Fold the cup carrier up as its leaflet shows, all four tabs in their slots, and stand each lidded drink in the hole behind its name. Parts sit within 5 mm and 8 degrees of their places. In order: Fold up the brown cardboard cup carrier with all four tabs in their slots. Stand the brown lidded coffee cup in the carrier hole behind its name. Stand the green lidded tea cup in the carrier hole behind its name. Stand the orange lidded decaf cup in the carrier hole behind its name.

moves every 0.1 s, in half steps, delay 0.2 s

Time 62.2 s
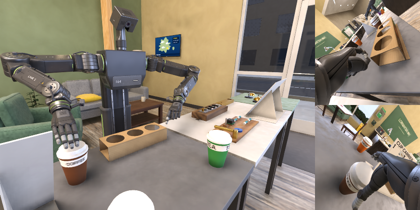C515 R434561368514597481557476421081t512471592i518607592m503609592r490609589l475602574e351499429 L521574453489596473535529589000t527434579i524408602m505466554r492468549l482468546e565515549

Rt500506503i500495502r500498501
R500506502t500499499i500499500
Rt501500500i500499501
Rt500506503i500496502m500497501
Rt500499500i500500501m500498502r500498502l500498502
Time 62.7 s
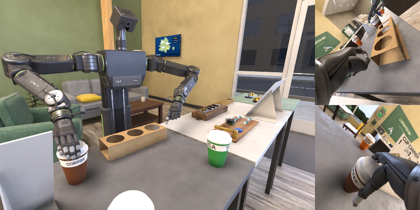C515 R434568368514597481557476421081t512477595i518601596m503604596r490604593l476598578e354500427 L521574453489596473535529589000t527434579i524408602m505466554r492468549l482468546e565515549

Rt500503503i500495504m500493505r500493505l500493506
Rt500506504i500491506m500489507r500488508l500489508
Rt500509505i500487507m500488507r500487507l500490507
Rt500508505i500498501m500488504r500487504l500491506
Ri500502499m500488502r500488502l500493504
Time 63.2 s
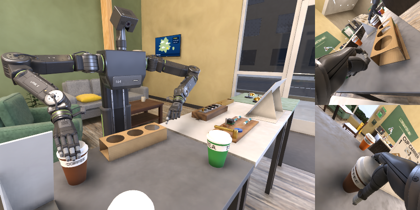C515 R434568368514597481557476421081t513479598i518598599m503597601r490598598l476592583e354500426 L521574453489596473535529589000t527434579i524408602m505466554r492468549l482468546e565515549

Rt500500499i500493503m500499500r500497501l500499500
Rt501514503i500485505m500497501
Rt501528505i499479506m501493501r500499501
Rt501530504i499481505m500491501r500495501
Rt501527503i499478506m500486501l500502499
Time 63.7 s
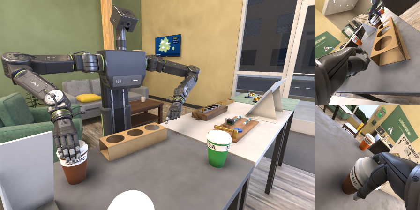C515 R434567368514597481557476421081t513486601i518593602m503589605r490587602l477582589e354500427 L521574453489596473535529589000t527434579i524408602m505466554r492468549l482468546e565515549

Rt500527502i499475506r500495501l499500500
Ri499473506m501486501r501495501
Ri499475506
hold
hold
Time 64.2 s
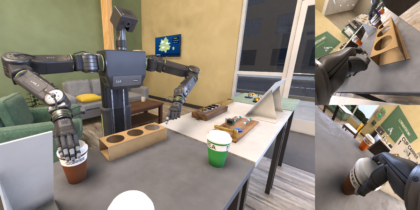C515 R434567368515597480557475421081t513493603i518593603m503587606r489585603l476581589e353500427 L521574453489596473535529589000t527434579i524408602m505466554r492468549l482468546e565515549

R498500502t498527501l500502499
R498496502
R498490502
R500486502500500502500
R500484502t497525501m501485500
hold
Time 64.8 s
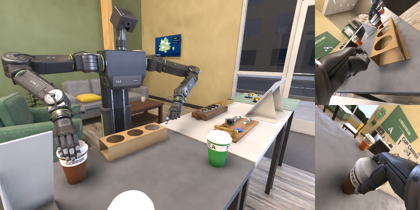C515 R434567368514597481557476421081t514494604i518594602m503589606r489586603l477581589e353500427 L521574453489596473535529589000t527434579i524408602m505466554r492468549l482468546e565515549

Ri497472506m502484500r502493501
hold
Rt496524501
hold
R500492504
R502470506
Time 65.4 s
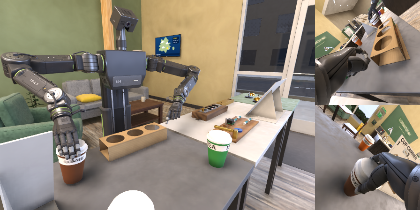C515 R434565368514597481557476421081t513494604i519593602m502589606r489587603l477581589e353499427 L521574453489596473535529589000t527434579i524408602m505466554r492468549l482468546e565515549

R507444513
R524422532
R541412551
R557416572500498500500
R567424583t497523501i497473506m503483500r502492502e515482487
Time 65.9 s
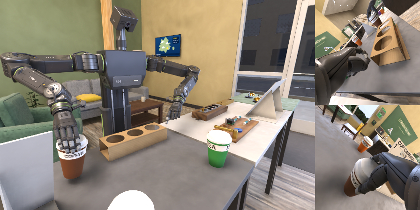C515 R435559369514597481557476421081t512494604i519593603m502589606r489587602l477582589e351499428 L521574452489596473535529589000t527434579i524408602m505466554r492468549l482468546e565515549

R574438591500496500500e528478476
R578452596e543474465
R583470600t496523501i496475506e559474452
R583482602500498500500e570474447
R585490604e588474440
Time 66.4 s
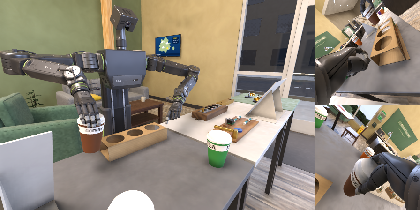C515 R447546384514597481558476422081t512494604i519594602m503589606r489587603l477582589e354496426 L521574453489596473535529589000t527434579i524408602m505466554r492468549l482468546e565515549

R583496604500496500500e598472441
R585498604
R585498604
R585496604e642482450
R585496604500496500500t497522501i496474506e653462460
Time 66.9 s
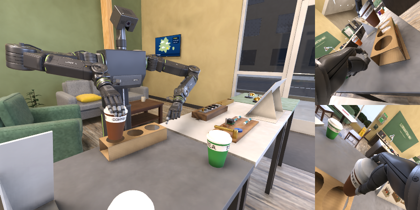C515 R464544404514597481559476423081t512494604i518594602m503589606r489587603l477582589e371491415 L521574453489596473535529589000t527434579i524408602m505466554r492468549l482468546e565515549

R585496604e672430478
R583496604500496500500e690396505
R581498604e698384532
R579498602e691392553
R572498593500498500500e666414565
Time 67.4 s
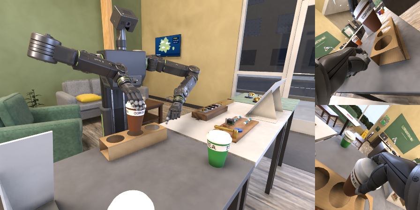C515 R481544424515597481560476424081t512494604i518593602m503589606r489587603l477582589e402481408 L521574453489596473535529589000t527434579i524408602m505466554r492468549l482468546e565515549

R563496582e637430572
R540496555e588452556
R520496531
hold
hold
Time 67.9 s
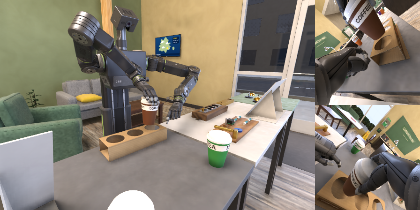C515 R495544441515597481561476424081t512494604i518593602m503589606r489587603l477582589e433464420 L522574453489596473535529589000t527434579i524408602m505466554r492468549l482468546e565515549

hold
Rt498522501r503491502
hold
hold
R496498500
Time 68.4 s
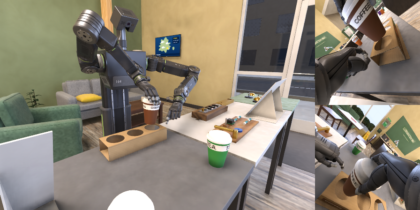C515 R496544442515597482561476424081t512494604i518593602m503589606r489587603l477582589e435463421 L522574453489596473535529589000t527434579i524408602m505466554r492468549l482468546e565515549

hold
Rt498522501i496474506
R496496500
hold
hold
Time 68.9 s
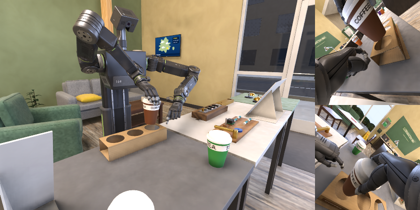C515 R495544442515597482561476424081t512494604i518594602m503589606r489586603l477582589e435463421 L522574453489596473535529589000t527434579i524408602m505466554r492468549l482468546e565515549

hold
Rt502533500i502479498m499486498r499502499l500497501
R498502500t505533490i503474492m499479496l500492503
Rt502500499i503514498m499498500r498507497l500497501
Ri501524500m499499501r499498498l500497501
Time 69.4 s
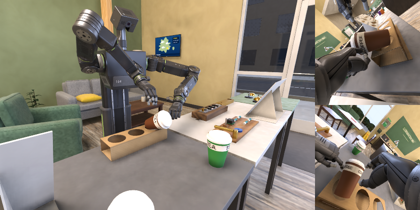C515 R495544442515597482561476425039t511517605i515565608m505572605r492579605l477581590e435463421 L522574453489596473535529589000t527434579i524408602m505466554r492468549l482468546e565515549

R496500502i501519501m500501502r499492499l500494500
Ri500497498r500489500l500490500
Ri500492499m500497500r500488500
Ri500490500r500488500l500499499
Rt500508499i500497500m500497499r500489500l500500499
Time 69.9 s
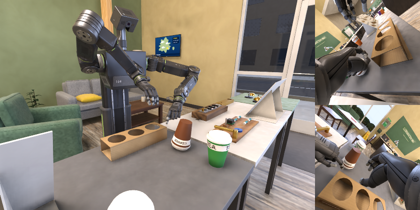C515 R495544442515597482561476424037t513518604i518573606m504563606r489576602l477567593e435463421 L522574453489596473535529589000t527434579i524408602m505466554r492468549l482468546e565515549

Rt500499500m500500499r500499500
Rt500499500i500498500r500497500l500499500
Rt500496501i500496500m500502501
Rm500501501
hold
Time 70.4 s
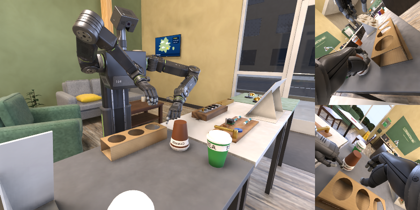C515 R495544442515597482561476424032t513519604i517566605m503561604r490565602l477564591e435463421 L522574453489596473535529589000t527434579i524408602m505466554r492468549l482468546e565515549

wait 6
Lt501507509i500497499m500500504r500500501
Lt499530524i498491495m499494523r500501513l500502503
Lt493568524i495486491m499468541r498483539l499498525
Lt487583505i494486490m499437536r497443545l496470542
Lt488566490i496490492m499429513r497426526l492432526
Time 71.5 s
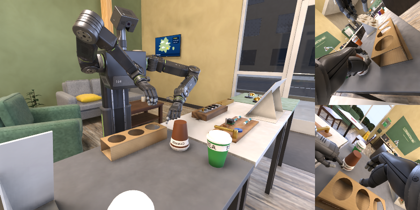C515 R495544442515597482561476424033t513517605i517562605m503562605r490563602l477564592e435463421 L522574453489596473535529589000t528442589i523405600m504466561r492469552l482469547e565515549

Lt492539483i498495496r500442503l492431501
Lr501473492l497458484
Lr501487493l500486488
Lr500492495
Lt499500499
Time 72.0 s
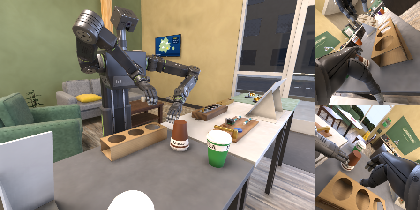C515 R495544442515597482561476424033t513517605i517562605m503562605r490563602l477564592e435463421 L522574453489596473535529589081t514530591i518390590m503391592r490397593l474402578e565515549

Ll500496495
R496498498t500497500i500502500m500502500r500502500l500502500 L500498500500498502500t499499500i500502501m500501501r500501501l500498498
R491498483t500495500i500505500m500504500r500504500l500505500e486484501 L514490499497488516500t500497502
R482496465498498500500t500497500i500502500m500502500r500502500l500502500e470472502 L528482498496474532500t500498502i500502502m500502502r500502502l501501502
R474496440498496500500t500494500i500506500m500506500r500506500l500506500e442470492 L540474499493464544500t500497503i500501501m500501501r500502502
